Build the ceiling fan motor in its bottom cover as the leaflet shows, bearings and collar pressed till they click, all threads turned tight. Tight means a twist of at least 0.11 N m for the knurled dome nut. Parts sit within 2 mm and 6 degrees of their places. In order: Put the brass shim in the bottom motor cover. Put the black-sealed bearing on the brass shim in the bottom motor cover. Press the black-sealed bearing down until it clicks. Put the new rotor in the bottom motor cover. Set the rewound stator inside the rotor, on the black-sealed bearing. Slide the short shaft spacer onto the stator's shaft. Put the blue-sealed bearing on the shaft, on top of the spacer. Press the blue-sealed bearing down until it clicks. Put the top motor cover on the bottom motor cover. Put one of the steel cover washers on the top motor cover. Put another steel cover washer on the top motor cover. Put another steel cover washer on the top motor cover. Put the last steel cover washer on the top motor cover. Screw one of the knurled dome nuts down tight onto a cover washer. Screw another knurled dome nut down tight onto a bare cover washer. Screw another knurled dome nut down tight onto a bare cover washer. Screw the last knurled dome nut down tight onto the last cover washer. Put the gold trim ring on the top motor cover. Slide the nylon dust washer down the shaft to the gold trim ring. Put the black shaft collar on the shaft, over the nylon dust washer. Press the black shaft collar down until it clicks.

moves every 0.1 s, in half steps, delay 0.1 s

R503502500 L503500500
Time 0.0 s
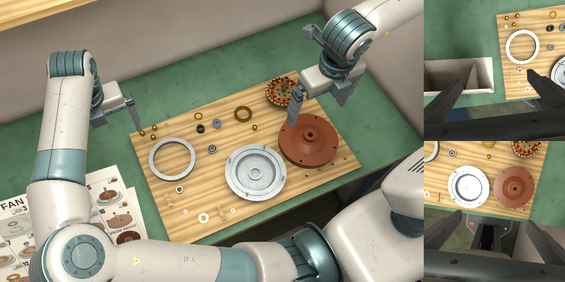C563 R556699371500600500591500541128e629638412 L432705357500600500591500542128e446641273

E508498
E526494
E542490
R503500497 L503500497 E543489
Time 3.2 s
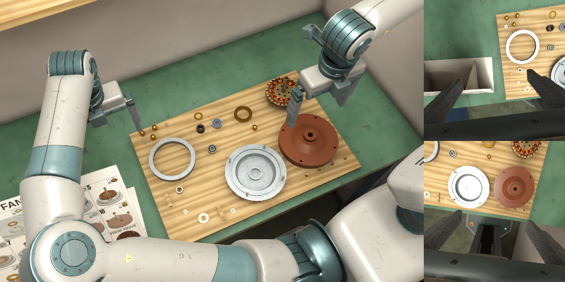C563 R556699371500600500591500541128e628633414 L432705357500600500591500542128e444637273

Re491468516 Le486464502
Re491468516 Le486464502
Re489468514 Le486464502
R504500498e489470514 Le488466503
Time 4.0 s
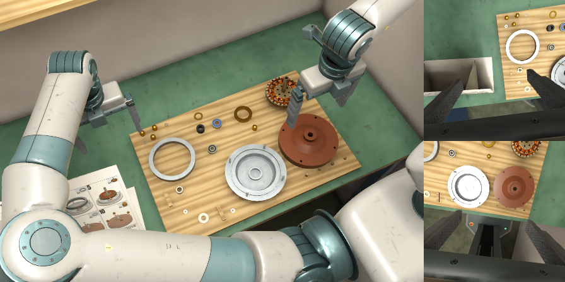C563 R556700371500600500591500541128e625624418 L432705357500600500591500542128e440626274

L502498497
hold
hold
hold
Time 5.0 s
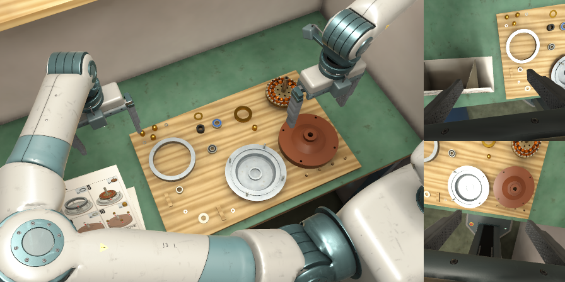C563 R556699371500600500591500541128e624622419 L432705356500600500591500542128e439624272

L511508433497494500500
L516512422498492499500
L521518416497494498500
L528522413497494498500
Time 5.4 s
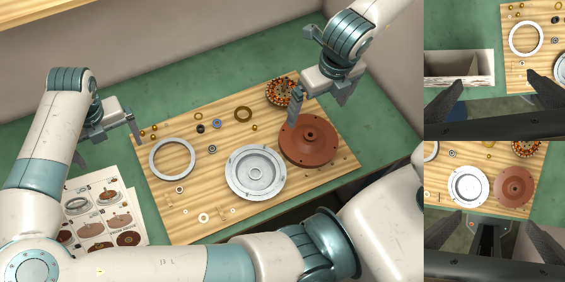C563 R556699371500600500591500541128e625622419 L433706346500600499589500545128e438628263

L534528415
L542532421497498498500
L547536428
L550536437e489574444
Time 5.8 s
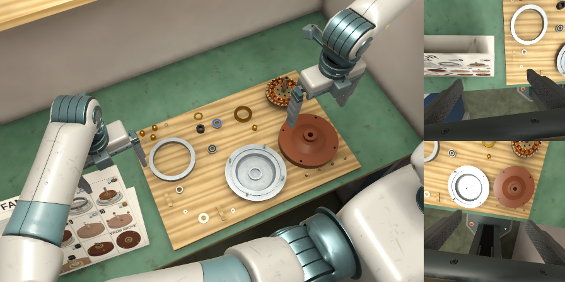C563 R556699371500600500591500541128e625622419 L438710333501600498588500547128e437637250

L553536447498502499500e488578456
L554536455500504500500
L552534464502506501500
L548530473502508501500e490568483
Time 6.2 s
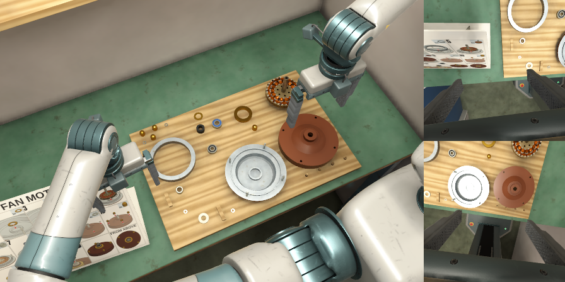C563 R556699371500600500591500541128e624622419 L444715325502600498588499547128e435650241

L544526481502508501500e490560490
L538522486502506501500e491554496
L530516490502504501500e494538498
L522512494502504501500e494532501
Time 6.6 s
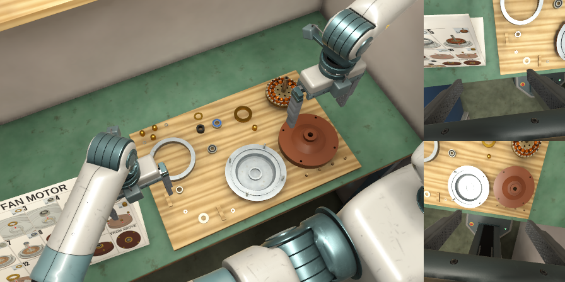C563 R556699371500600500591500541128e624622419 L452720321501600499590500543128e434660239

L514506495e497516500
hold
hold
hold
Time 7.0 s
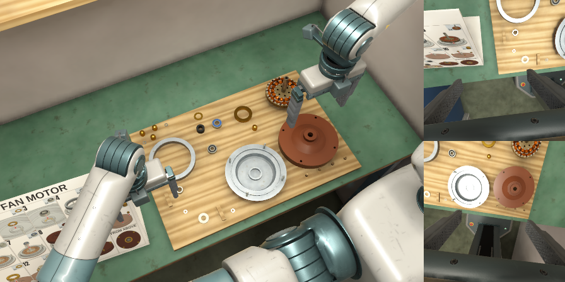C563 R556699371500600500591500541128e624622419 L454721320500600500591500542128e433663239

hold
hold
L504500498
L505500496
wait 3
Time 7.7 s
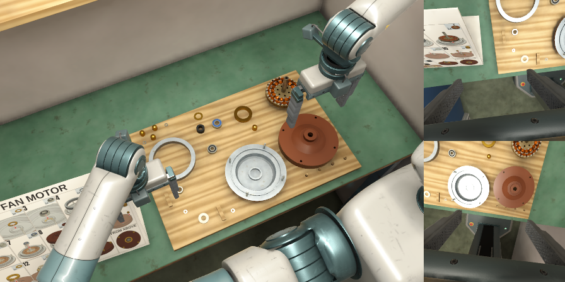C563 R556699371500600500591500541128e624622419 L455721320501600500591500542128e433663239

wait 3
L501502498
L500502500502498501500e498512499
L498504499e497522500
L497504500501496498500e496528502
L496504499e494534501
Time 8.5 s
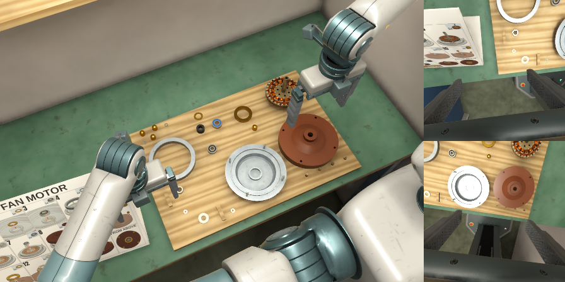C563 R556699371500600500591500541128e624622419 L455722320500600500591500542128e433665239

L494504501501496498500e495534504
L495504504501498498500e494536508
L494504508501498498500e490538513
L494504511e491540518
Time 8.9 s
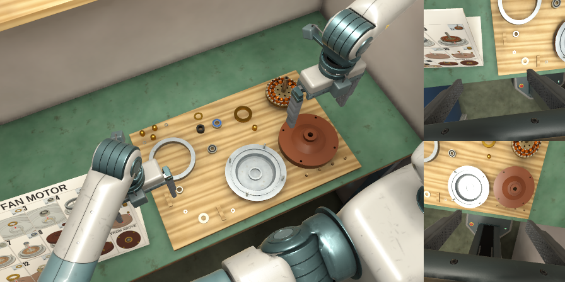C563 R556699371500600500591500541128e624622419 L453722321502600501590498544128e433669239

L495504514e490540523
L496502515e491540526
Re500498500 L498500516e488534529
L500498517500502500500e487532530
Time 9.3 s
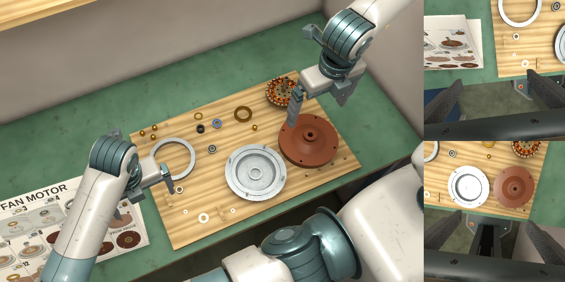C563 R556699371500600500591500541128e624622419 L452723323502600501590497544128e431675242

L498496519499502502500e486524535
L500496520499504502500e488520536
L500496517e489512532
L501496516499504504500e490508530
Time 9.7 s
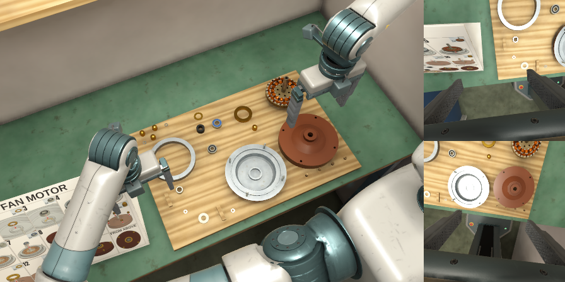C563 R556699371500600500591500541128e624621419 L452722326502600501590498543128e429679247

L499494512
L500494510
hold
hold
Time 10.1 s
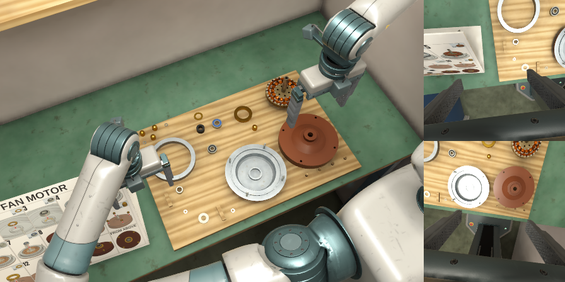C563 R556699371500600500591500541128e624622419 L451721328500600500591499542128e428681250

hold
L503500500
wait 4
L506500502
L508502503
L510502507e496500509
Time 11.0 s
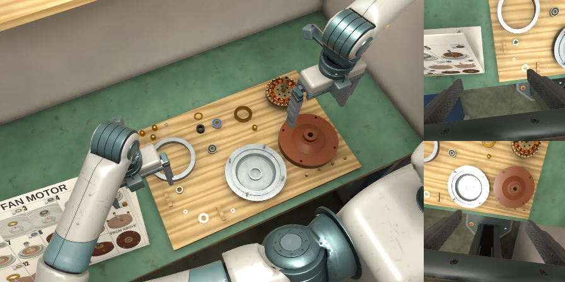C563 R556699371500600500591500541128e624622419 L451721328500600500591500542128e428681251

L513504510501502498500e497494510
L515502514e494490511
L518504513e496494515
L516502515e494492518
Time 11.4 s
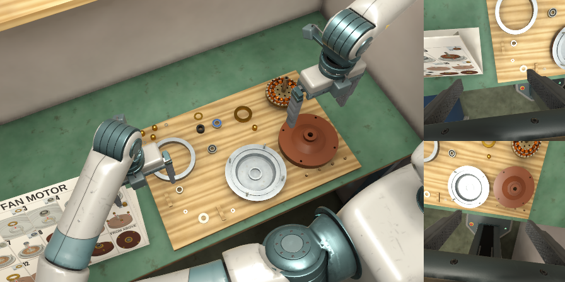C563 R556699371500600500591500541128e624622419 L453722330501600501591499541128e428681253

L518502516501500498500e494492518
L520502517501502498500e494488518
Re500500500 L520502517e496484519
Re500502500 L520502517e496482519
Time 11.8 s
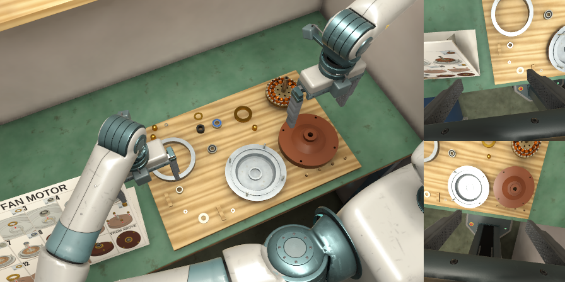C563 R556699371500600500591500541128e624622419 L455722332501600501591498541128e427679256

L518500516e497482520
Re500500500 L519500514e497480518
Re500502500 L516498512e498478516
L514498511e499478514
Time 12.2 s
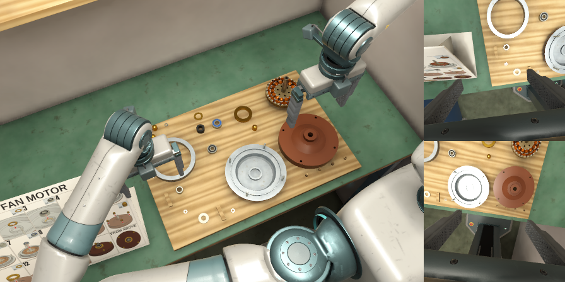C563 R556699371500600500591500541128e624621419 L458722335502600501592498540128e426677259

L513498510499498502500e499474514
L512498507e499474512
L511498506e498480509
L509498504e501478508
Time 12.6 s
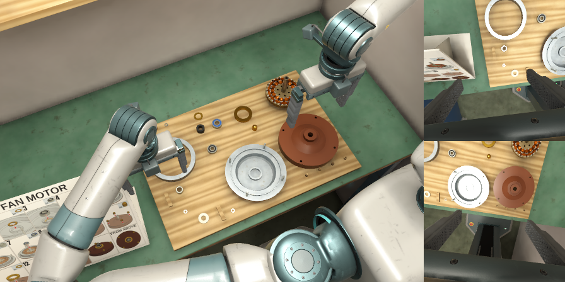C563 R556699371500600500591500541128e624622419 L459722337501600500591499541128e426673261

L508498503499498502500
hold
L504498501
hold
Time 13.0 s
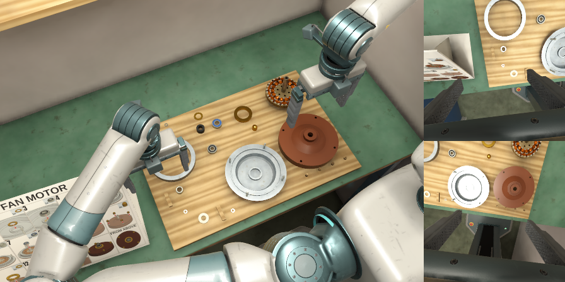C563 R556699371500600500591500541128e624622419 L460721338501600500591499541128e426670262

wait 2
L504500498
L506500499 B500501500
L509500502 B500503500
R501500498 L510500503 B500505500
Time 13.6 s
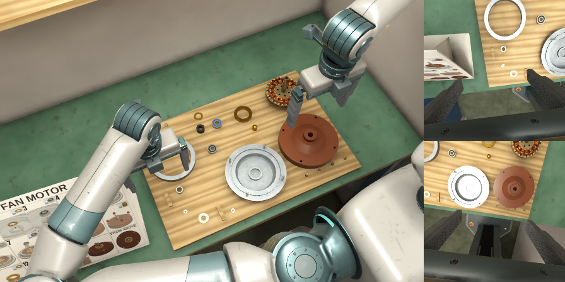C563 R556699371500600500591500541128e624622419 L460721338501600500591500542128e426670262

L514502505e498490509 B500506500
L516502505 B500507500
L521500508 B500508500
L524500508 B500509500
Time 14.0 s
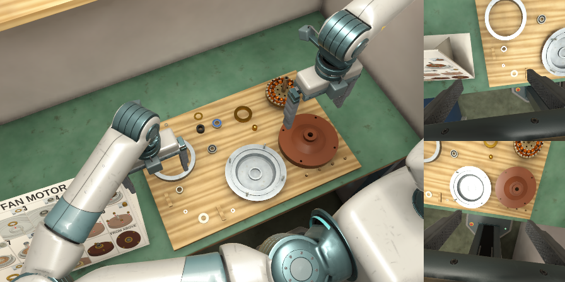C563 R554699370500600500591500541128e622622418 L460721338501600500591500542128e424669263

L526500509 B500510500
L528500509 B500511499
L532500511 B500512499
L533500513 B500513500
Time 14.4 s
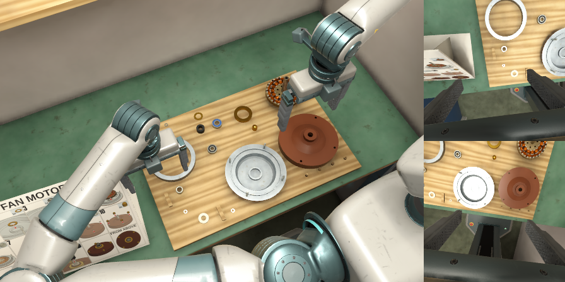C563 R551699368500600500591500541128e619622416 L460721338500600500591500542128e420667265

L535502514 B500514500
L536502515 B500515500
L539502515 B500516500
L541500516 B500517500
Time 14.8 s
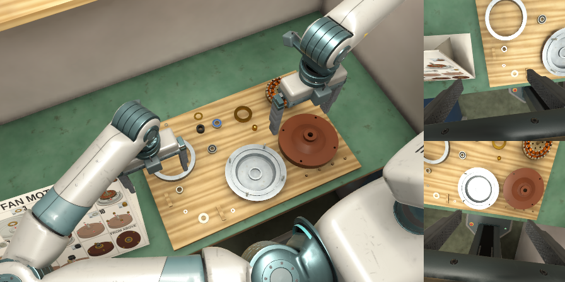C563 R545699366500600500591500541128e613622414 L460721338500600500591500542128e414666268

L542500517 B501517499
L542500517 B501517499
L544500518 B500517500
L547500518 B500517500
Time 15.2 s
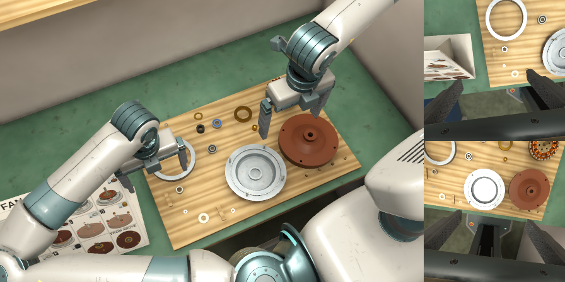C563 R538699363500600500591500541128e607622411 L459721338500600500591500541128e407664272

L545500516 B500517500
L545500516e507480550 B500518500
L544502518 B500518500
L544502515 B500517499
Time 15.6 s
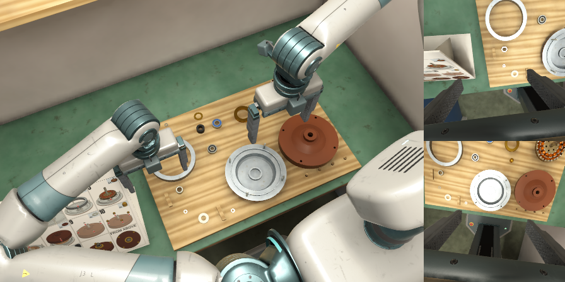C563 R532699360500600500591500541128e600622408 L459721338500600500591500542128e401662277

L542502517 B500517499
L544500518 B500516500
L542500517 B500516500
L539500514 B500515500
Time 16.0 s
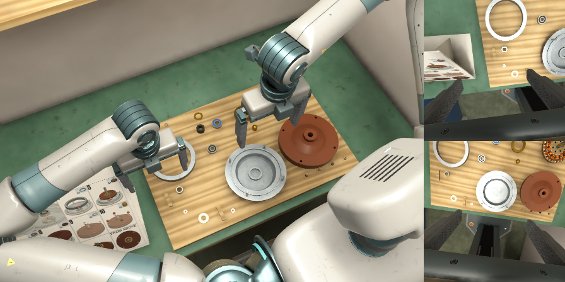C563 R526699357500600500591500541128e594622405 L459721338500600500591500541128e396660282

L539500514 B500515499
L536500512 B500514500
L535500514 B500513500
L532500511 B500511500
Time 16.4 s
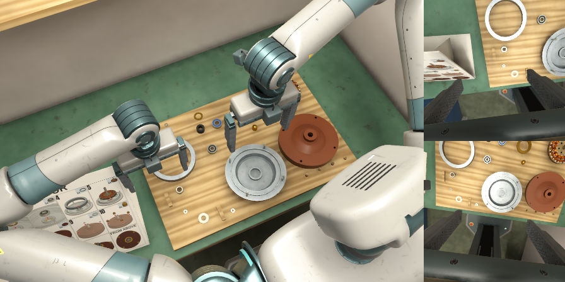C563 R520699354500600500591500541128e588622403 L460721338500600500591500541128e392658287

L529502512 B500510499
L527502510 B500510500
L524502508 B500509500
L521500506 B500507500
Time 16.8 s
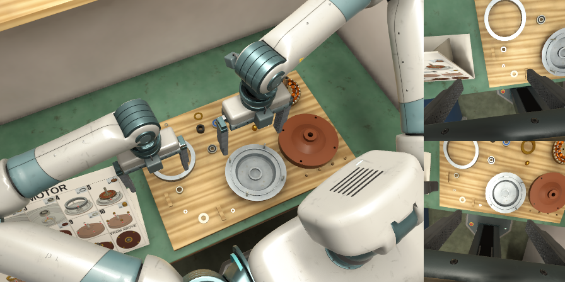C563 R516699353500600500591500541128e584622401 L460721338500600500591500541128e390657291

L518500506 B500506500
L516500505 B500505500
L512500504
B500502500
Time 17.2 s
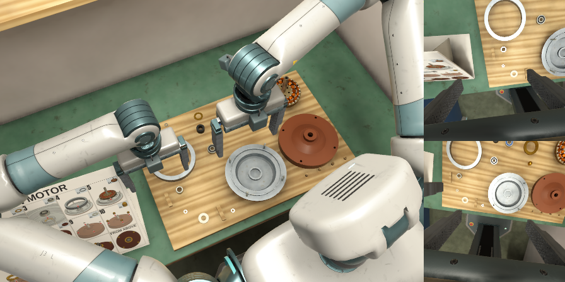C563 R513699351500600500591500541128e582622400 L460721338500600500591500541128e389656293

hold
hold
hold
hold
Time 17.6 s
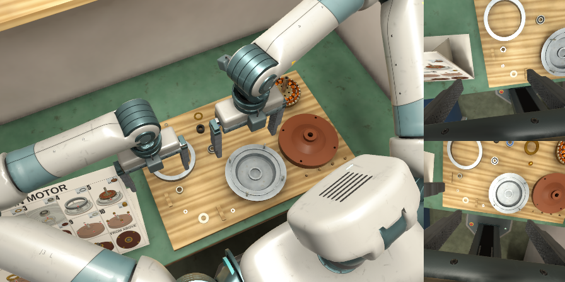C563 R513699351500600500591500541128e581622399 L460721339501600500591500541128e389656294

R495518514500500500460 L493506520
R486538532500502500460 L483512542500498503500
R472564557500502500460 L468520576
R464584575500502500460 L459526602502496501500
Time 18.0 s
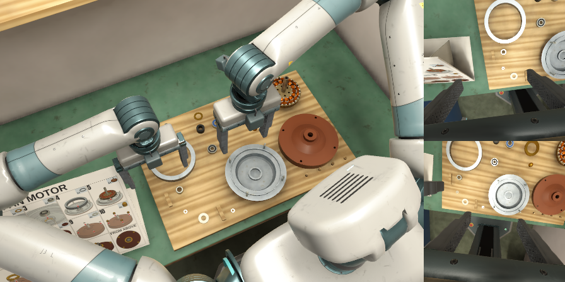C563 R511702354500600500591500541088e581623400 L459722342500600500591500542128e389657295

R459596589502502501460e485572534 L451528618502496501500
R456602592502504501500e484574531 L448530626502494501500
R454606595502504501500e483576530 L446530629
R454608595502504501500e481582528 L447532630502494501500
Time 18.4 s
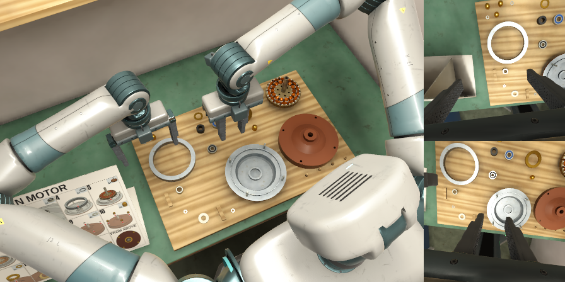C563 R505717367500600499592500539042e579634406 L451726361500600499590500544128e390660301

R453608597502504501500e481582526 L446532632
R454608595e477580520 L446534632502496501500
R454606595502504501500 L446532632502496501500
R454606595 L446532632502494501500e542518574
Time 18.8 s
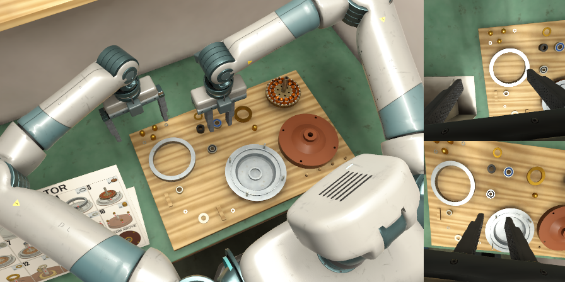C563 R497734383501600499593500537042e576647410 L443731381500600499589500546128e394664311

R453606597502504501500 L446532632e546518575
R453606597 L446530632503494502500e554516581
R453606597503504502500 L447532628e559524582
R453606597 L451532618503494502500e561526578
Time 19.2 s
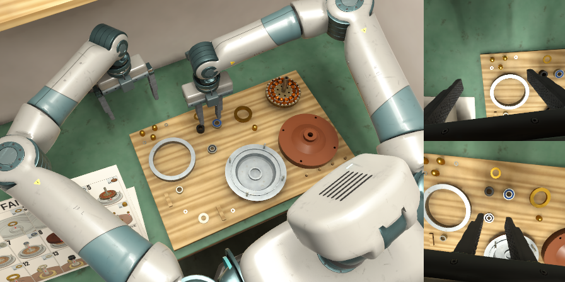C563 R489750398501600499594500535042e571660412 L434736402501600499587500549128e401667322

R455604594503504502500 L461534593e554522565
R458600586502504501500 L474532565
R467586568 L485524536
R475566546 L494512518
